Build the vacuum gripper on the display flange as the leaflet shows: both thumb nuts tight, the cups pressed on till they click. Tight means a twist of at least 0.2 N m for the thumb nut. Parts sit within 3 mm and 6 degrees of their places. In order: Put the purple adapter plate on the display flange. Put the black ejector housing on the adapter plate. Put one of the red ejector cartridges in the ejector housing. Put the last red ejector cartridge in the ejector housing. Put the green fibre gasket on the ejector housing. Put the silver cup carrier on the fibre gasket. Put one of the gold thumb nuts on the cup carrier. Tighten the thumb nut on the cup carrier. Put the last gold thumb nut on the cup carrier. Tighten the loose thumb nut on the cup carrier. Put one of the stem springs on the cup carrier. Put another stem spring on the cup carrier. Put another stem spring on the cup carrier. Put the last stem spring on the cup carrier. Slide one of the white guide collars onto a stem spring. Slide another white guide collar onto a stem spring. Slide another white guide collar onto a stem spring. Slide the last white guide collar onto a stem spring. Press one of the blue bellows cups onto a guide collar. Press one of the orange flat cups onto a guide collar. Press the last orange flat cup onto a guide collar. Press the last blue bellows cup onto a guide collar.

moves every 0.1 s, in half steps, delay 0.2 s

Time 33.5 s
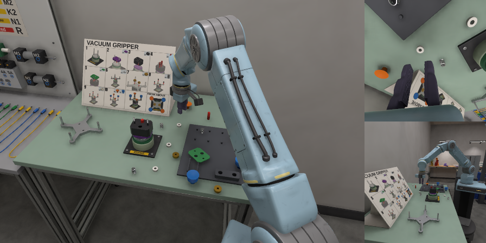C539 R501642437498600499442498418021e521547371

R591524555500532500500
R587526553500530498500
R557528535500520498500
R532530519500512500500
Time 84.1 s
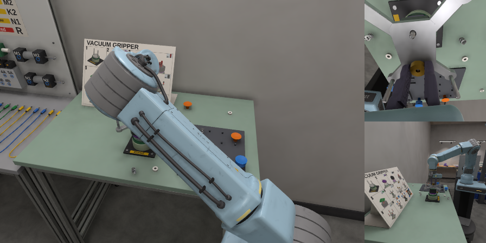C539 R472634416500600500504500600022e476555338

R507498493500588500500e475536488
R504498494500562500500e483526491
R502498496500536500500
hold
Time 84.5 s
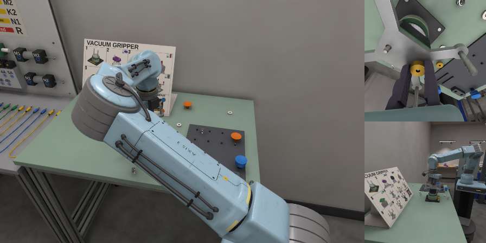C539 R475634415500600500575500566022e469564335

R500498498
hold
R500498498500498500515
R502498500500498500509
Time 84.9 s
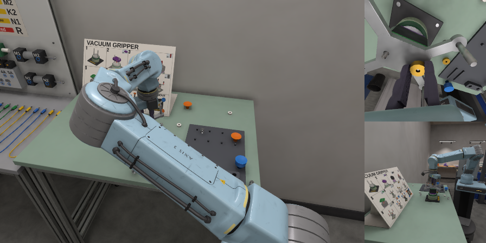C539 R475634414501600500588499547022e468566335

R504498502500494500500
R502500504500476500500
R500500506500452500500
R495500508500422500500
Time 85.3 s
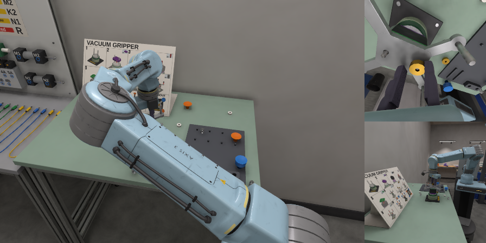C539 R475633414501600500588499548031e468566335

R491500509500400500500
R489500507500392500500
R486500505500390500500
R484500501500388500500e529468514
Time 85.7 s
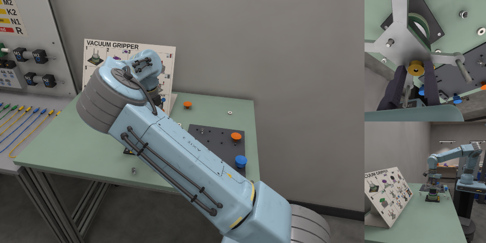C539 R474633416500600500549500587031e473559338

R486500497500388500500
R488500495502388500500
R489498493502388500500
R489498489500390498500
